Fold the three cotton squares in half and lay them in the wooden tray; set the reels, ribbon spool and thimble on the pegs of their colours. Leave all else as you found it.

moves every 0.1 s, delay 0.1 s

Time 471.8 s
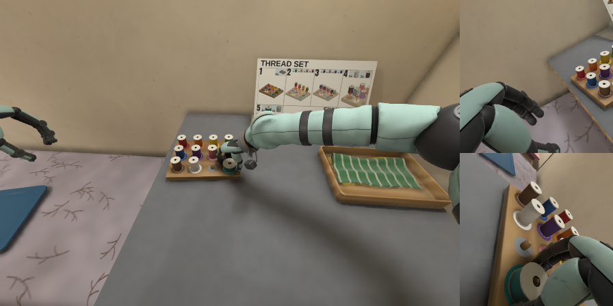C544 R498603344499600505415497553052t513506604i518571605m504571605e575534292 L407555311533594500503499400036t513485604i518436605m503436605e372516216 E500528

hold
R501495498
R501491498
R501488499
R501486499
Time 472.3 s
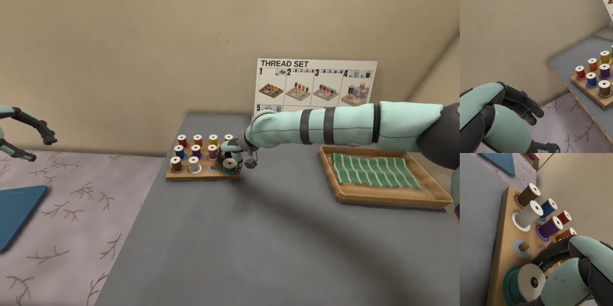C544 R498601344499600505415497553054t513506604i518572605m503572605e576533291 L407555311533594500503499400036t513485604i518436605m503436605e372516216 E500528

R501484499
R501482499
R501481498e499490498
R502482498500501500500
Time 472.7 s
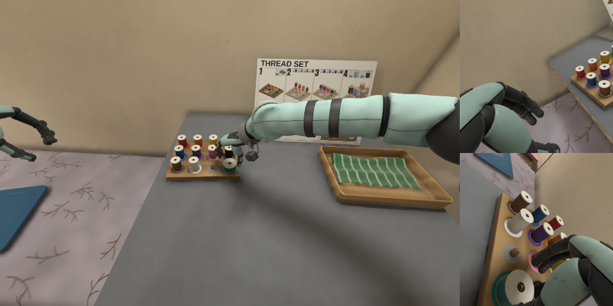C544 R498594344499600505415497553054t513506604i518572605m503572605e576529290 L407555311533594500503499400036t513485604i518436605m503436605e372516216 E500528

R508485499499504501500
R515489499498507502500
R523490499496510503500
R529488499495513504500
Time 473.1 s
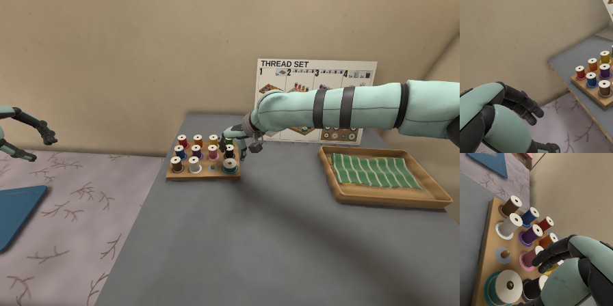C544 R502589344498600503420497560054t513506604i518572605m503572605e581525288 L407555311533594500503499400036t513485604i518436605m503436605e372516216 E500528

R532488500494514504500
R532488500494514504500
R532489500494514503500
R532489500495515503500e516491487
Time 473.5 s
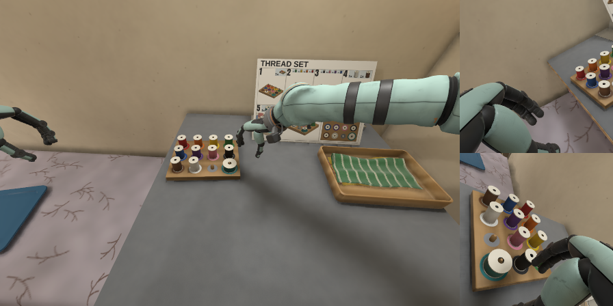C544 R514585344492600496432497574054t513506604i518572605m503572605e588522284 L407555311533594500503499400036t513485604i518436605m503436605e371516216 E500528

R532490500497515505500e517491486
R532490501498515506500
R532490501499514505500
R533490501499514505500
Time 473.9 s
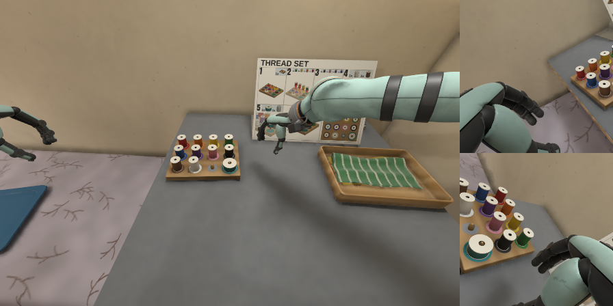C544 R529580345482598494454497589054t513506604i518572605m503572605e599518275 L406555311533594500503499400036t513485604i518436605m503436605e371516216 E500528

R533491500499515505500
R532491501499515505500
R532491502499514505500
R533491502499515506500
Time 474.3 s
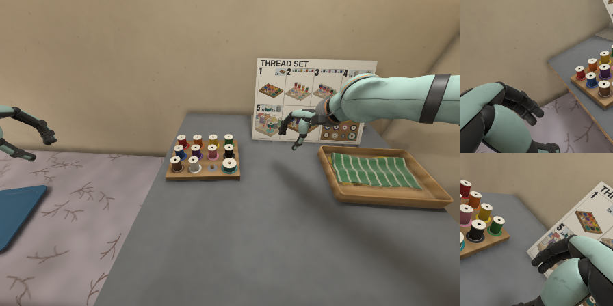C544 R541577346474596497472496596054t513506604i518572605m503572605e605517269 L406555311533594500503499400036t513485604i518436605m503436605e371516216 E500528

R533491502499515506500e511497486
R532491502499515505500
R532492502499515505500
R533493503500514505500
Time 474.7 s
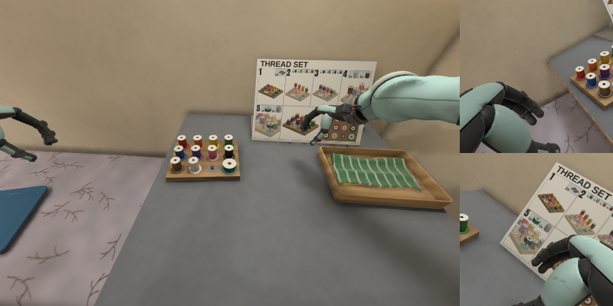C544 R557573348464593503498496600054t513506604i518572605m503572605e612516261 L406555311533594500503499400036t513485604i518436605m503436605e371516216 E500528

R533492504500514505500
R532492504499515505500
R532493504499515506500
R532493504500515506500
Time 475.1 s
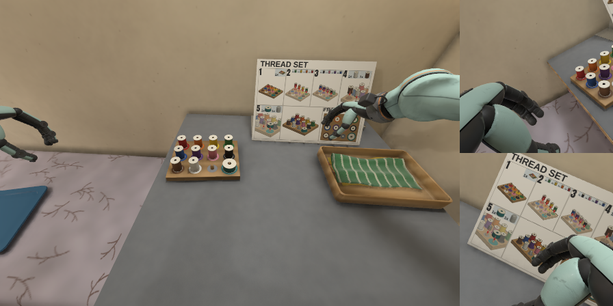C544 R571571350458590511521498598054t513506604i518572605m503572605e616517255 L406555311533594500503499400036t513485604i518436605m503436605e371516216 E500528

R533493504501515505500
R533493504503514504500e504500492
R532494505505514504500e503500494
R532494506505515505500
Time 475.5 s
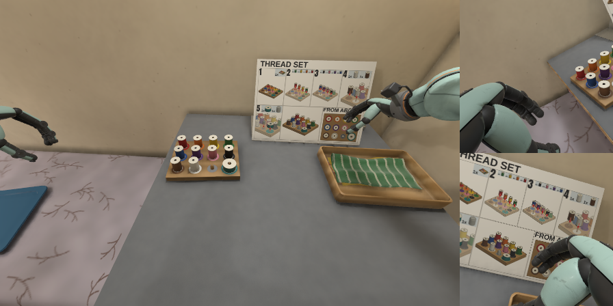C544 R586568353454586523542498591054t513506604i518572605m503572605e619518251 L406555311533594500503499400036t513485604i518436605m503436605e371516216 E500528

R533494506505515505500
R532494507505514504500
R532494508505514504500
R532494508506515504500
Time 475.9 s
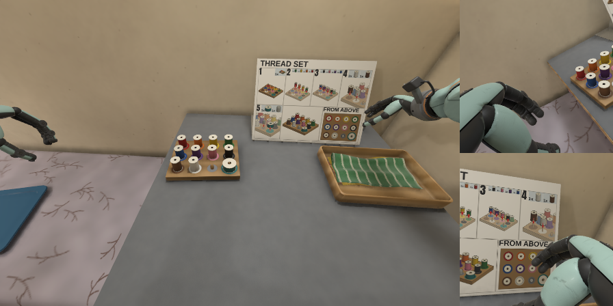C544 R600566357455580539561495579054t513506604i518572605m503572605e620519249 L406555311533594500503499400036t513485604i518436605m503436605e371516216 E500528

R532495509506515504500
R532495510505514504500
R532494511505514504500e496501510
R533495511505515505500e495500511
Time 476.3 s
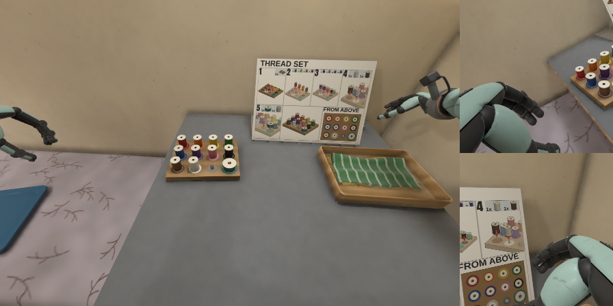C544 R615564362460574555577494564054t513506604i518572605m503572605e620520250 L406555311533594500503499400036t513485604i518436605m503436605e371516216 E500528

R532495511506515505500e494501512
R532495512506515504500
R532495513505515504500
R531495513505514504500
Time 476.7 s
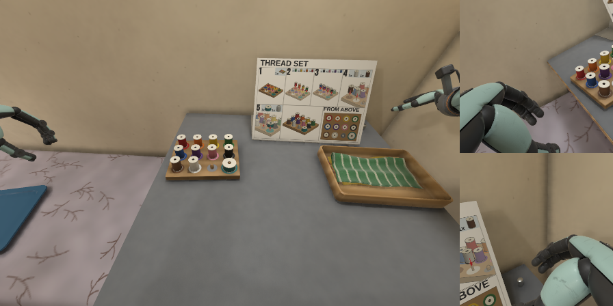C544 R628562367467567567588496547054t513506604i518572605m503572605e619521253 L406554311533594500503499400036t513485604i518436605m503436605e371516216 E500528

R528495512505513503500
R524496510504511503500
R518497507503509502500
R512497505503506501500
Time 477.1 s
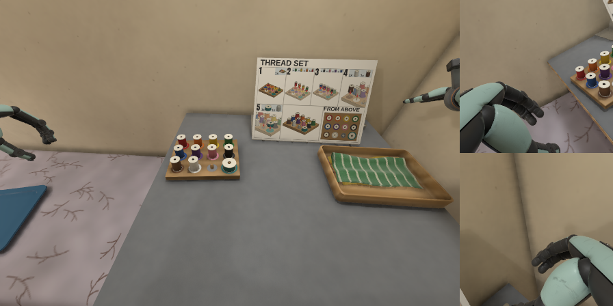C544 R641561373477560576596499529054t513506604i518572605m503572605e615523260 L406554311533594500503499400036t513485604i518436605m503436605e371516216 E500528

R505497503502503501500
R501498500
hold
hold
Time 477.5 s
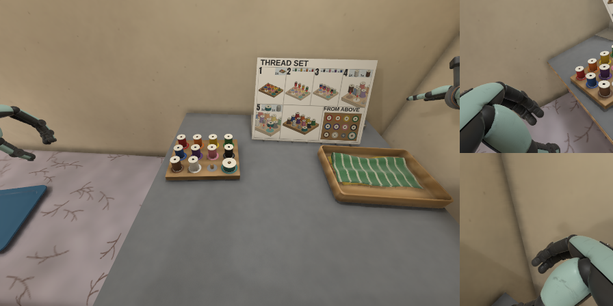C544 R644560375480558579597500524054t513506604i518572605m503572605e614524262 L406554311533594500503499400036t513485604i518436605m503436605e371516216 E500528

hold
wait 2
R498499498
hold
hold
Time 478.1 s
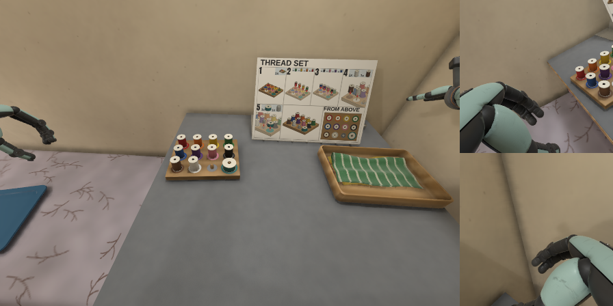C544 R644560375480558579597500524054t513506604i518572605m503572605e614524262 L406554311533594500503499400036t513485604i518436605m503436605e371516216 E500528

hold
R499501499 L500501499
R499509500499500500500e504518503 L500508500e501505505
R500518501e510534501 L500516501499500500500e505510505
R501525501e512542500 L500523502e507515504
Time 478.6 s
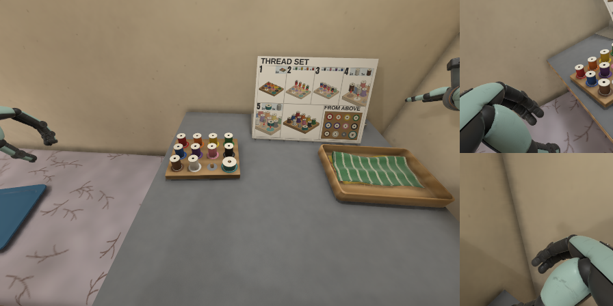C545 R644561373480559578597501524054t513506604i518572605m503572605e617527261 L407555309533594500503499400036t513485604i518436605m503436605e372514215 E500528

R500528501500500500500e512543500 L500527502e507516503
R500524500e510538500 L500523500500500501500e507516502
R500520498e508535501 L499520497e507518502
R499518498500500500500e507534501 L499520497500500500500e506520502
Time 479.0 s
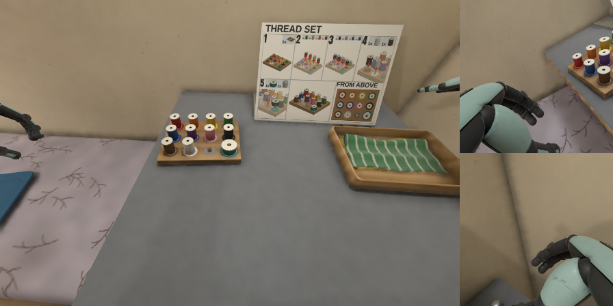C549 R644560366481560578597501523054t513506604i518572605m503572605e620528252 L406553302532595499503498400036t513485604i518436605m503436605e375506207 E500528

R499517498e506532502 L499519498e505521502
R499517499e506531501 L500517499e505522502
R500516499e505532501 L500517499e505523502
R500514498501499500500e505531501 L499516498e505525501
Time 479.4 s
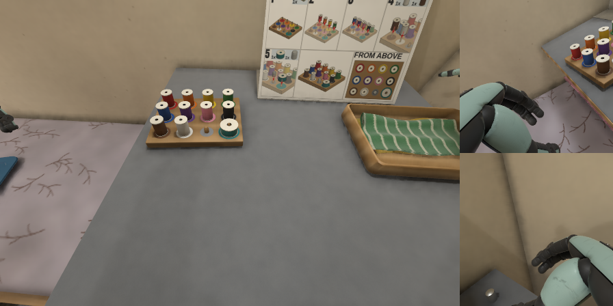C553 R644553357481560578597501523054t513506604i518572605m503572605e624528242 L406546293532595499503498400036t513485604i518436605m503436605e379500197 E500528

R499510497e505530500 L499513496e505526499
R499503497502500500500e504527501 L500507496501500499500e505525499
R500496497e502516501 L500499496e502514499
Re500506502 L499496497501500500500e499504502
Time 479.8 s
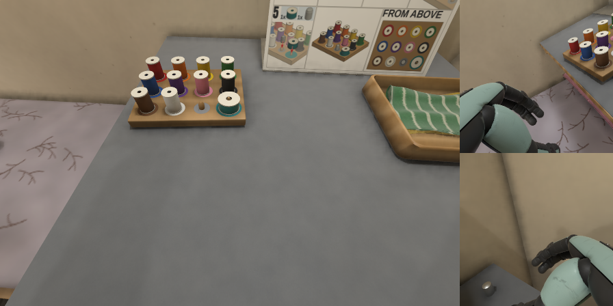C557 R644543349481559578597500524054t513506604i518572605m503572605e626524234 L406537285533595500504499400036t513485604i518436605m503436605e381496189 E500528

R500496497
hold
hold
R500505506t500504500i500497500m500497500
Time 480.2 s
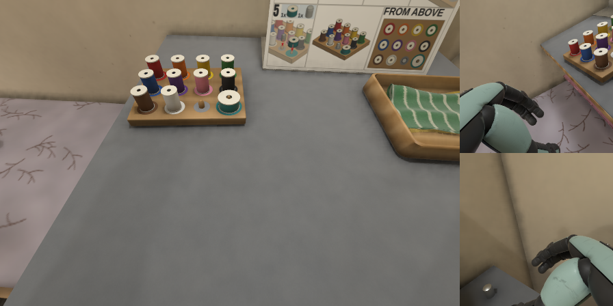C557 R644543349481558579597500524054t513506604i518572605m503572605e626526234 L406537285532595501504500400036t513485604i518436605m503436605e381497188 E500528

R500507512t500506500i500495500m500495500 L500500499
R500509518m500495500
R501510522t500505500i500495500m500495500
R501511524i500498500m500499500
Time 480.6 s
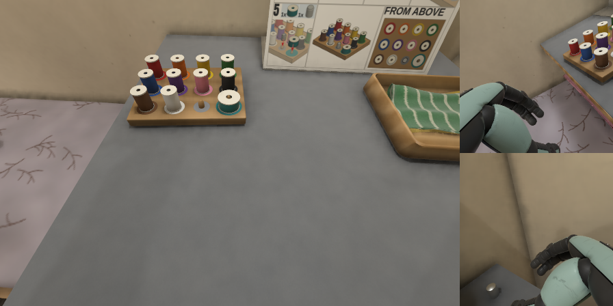C557 R644547357480559579597501524043t513512604i518567605m504567605e624530242 L406537285532595501504500400036t513485604i518436605m503436605e381497188 E500528

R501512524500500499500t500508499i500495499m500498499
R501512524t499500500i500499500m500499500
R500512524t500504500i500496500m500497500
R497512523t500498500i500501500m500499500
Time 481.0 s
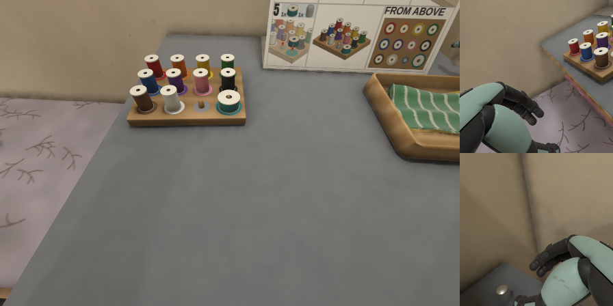C557 R645553368480559578597500524036t513515604i518564605m504565605e617536254 L406537285532595501504500400036t513485604i518436605m503436605e381497188 E500528

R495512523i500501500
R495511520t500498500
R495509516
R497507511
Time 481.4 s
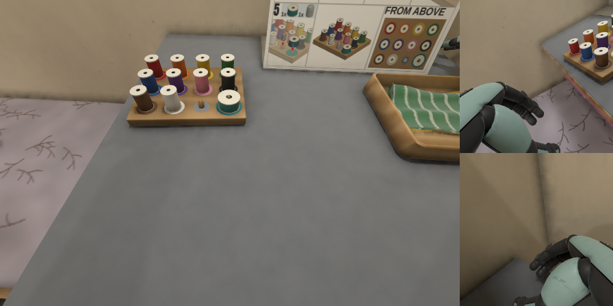C557 R643558376480559578597500524037t513515604i518565605m504564605e609539263 L406537285532595501504499400036t513485604i518436605m503436605e381497188 E500528

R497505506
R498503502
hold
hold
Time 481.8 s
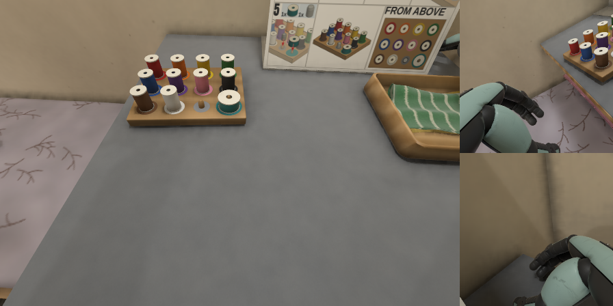C557 R643560380480559578597500524037t513514604i518565605m504564605e603540269 L406537285532595501504499400036t513485604i518436605m503436605e381497188 E500528

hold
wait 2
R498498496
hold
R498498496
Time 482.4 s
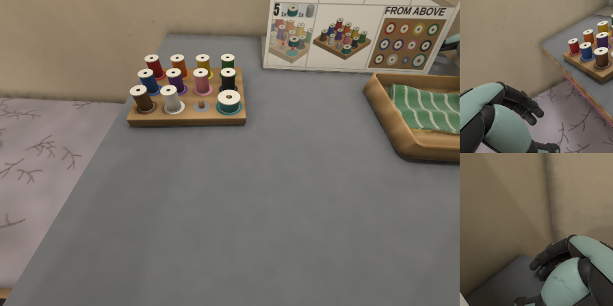C557 R643560379481559578597500524037t513514604i518565605m504564605e603540269 L406537285532595501504499400036t513485604i518436605m503436605e381497188 E500528

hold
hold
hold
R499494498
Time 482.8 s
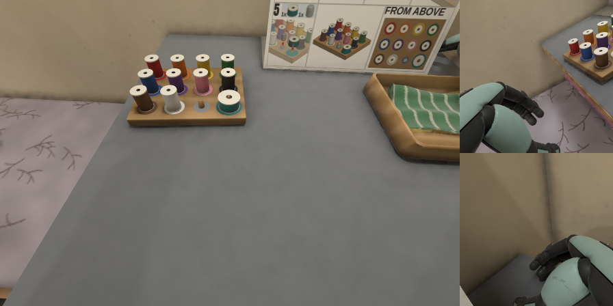C557 R642560379481559578597500524037t513514604i518565605m504564605e604540268 L406537285532595501504499400036t513485604i518436605m503436605e381497188 E500528

R499490498
R499487497
R499486496
R499484494
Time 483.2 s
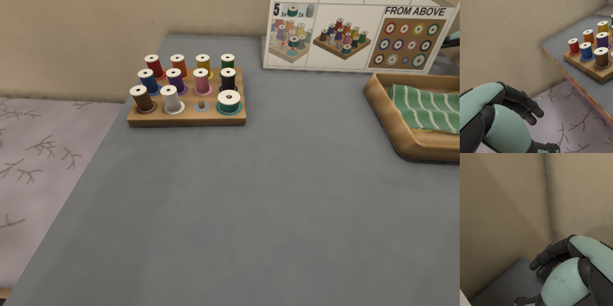C557 R643556379481559578597500524037t513514604i518565605m504564605e604538268 L406537285532595501504499400036t513485604i518436605m503436605e381497188 E500528

R499483492
R500483487
R501483483
R502484480
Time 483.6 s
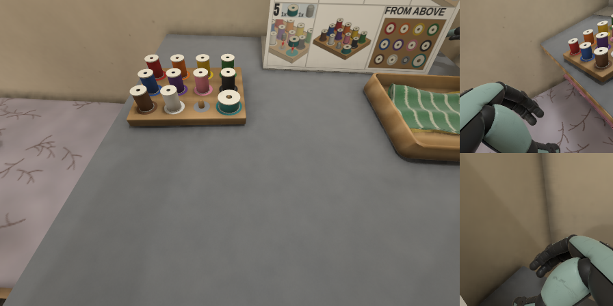C557 R643551376481559578597500524037t513514604i518565605m504564605e608536265 L406537285532595501504499400036t513485604i518436605m503436605e381497188 E500528

R501485478
R501486477e516492479
R501487478e514491481
R501489480
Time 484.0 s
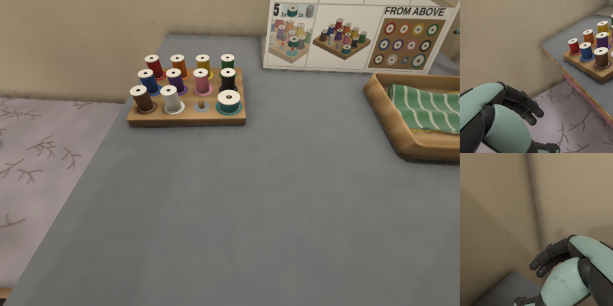C557 R643544367481559579597499524037t513514604i518565605m504564605e618533253 L406537285532595501504500400036t513485604i518436605m503436605e381498188 E500528

R502492483
R501493486
R501495488
R500496493
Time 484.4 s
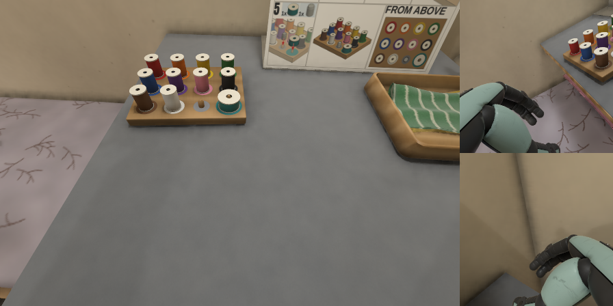C557 R644541360481559579597500524037t513514604i518565605m504564605e622530246 L406537285532595501504499400036t513485604i518436605m503436605e381497188 E500528

hold
hold
hold
hold
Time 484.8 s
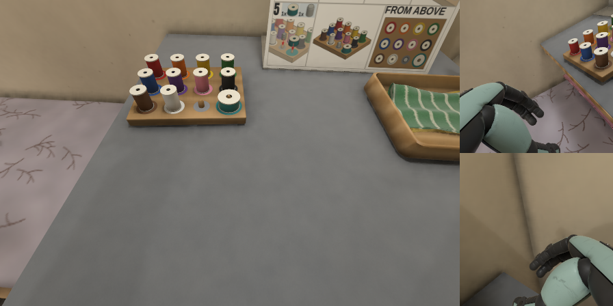C557 R644540359481559578597500524037t513514604i518565605m504564605e622530246 L406537285532595501504499400036t513485604i518436605m503436605e381497188 E500528

R500498499
R500497500
hold
R500498499
hold
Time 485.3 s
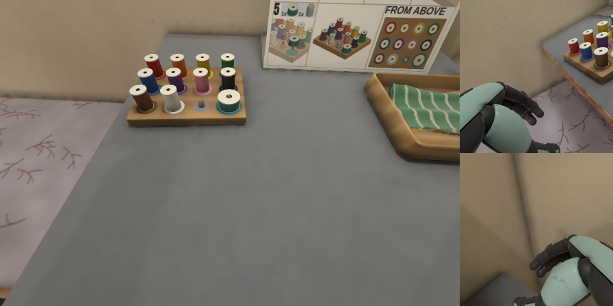C557 R644540359481559578597500524037t513514604i518565605m504564605e622530246 L406537285532595501504499400036t513485604i518436605m503436605e381497188 E500528

hold
R499498495498500500500
R499498491496499499500
R499498488495499498500
R499499485494499498500
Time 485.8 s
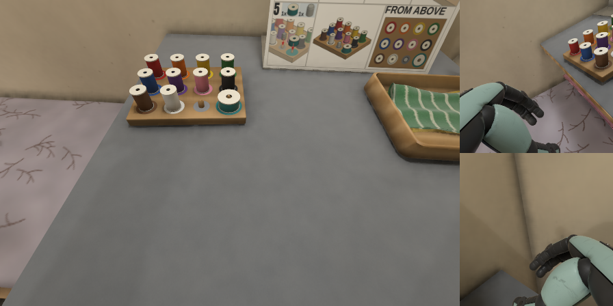C557 R644540356481563575597500525037t513514604i518565605m504564605e623529244 L406537285532595501504499400036t513485604i518436605m503436605e381497188 E500528

R498499484493499498500
R498498484492499498500
R498498486493499499500
R499498488495499499500
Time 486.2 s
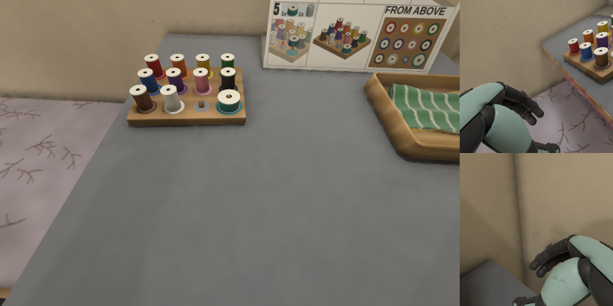C557 R643541350482571568597500526037t513514604i518565605m504564605e624527240 L406537285532595501504499400036t513485604i518436605m503436605e381497188 E500528

R499498491496499499500
R499499493497499500500
hold
R500498498
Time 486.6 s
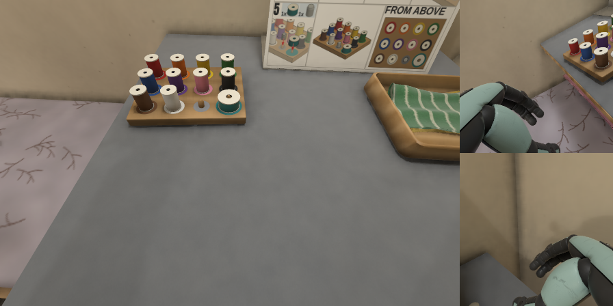C557 R643541347481574565596500527037t513514604i518565605m504564605e624526239 L406537285532595501504499400036t513485604i518436605m503436605e381497188 E500528

hold
hold
R499498500499498499500t500502500i500499500
R499498502499495498500t500506500i500496500m500499500
R498499504499493498500t500501500i500499500m500500501
